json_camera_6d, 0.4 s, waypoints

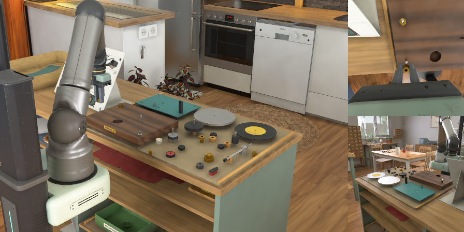R -319 -71 1895, -1 92 39, 76 26 -60, 16. Base. Camera 784, 1 -92 -38
{"arm": {"position": [-0.319, -0.071, 1.895], "rotation": [0.652, -0.287, 0.702, 0.758, 0.259, -0.599], "gripper": 0.016}, "base": [0.000, 0.000, 0.000]}

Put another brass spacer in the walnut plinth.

{"arm": {"position": [-0.320, -0.048, 1.905], "rotation": [0.652, -0.287, 0.702, 0.758, 0.257, -0.599], "gripper": 0.012}, "base": [0.000, 0.000, 0.000]}
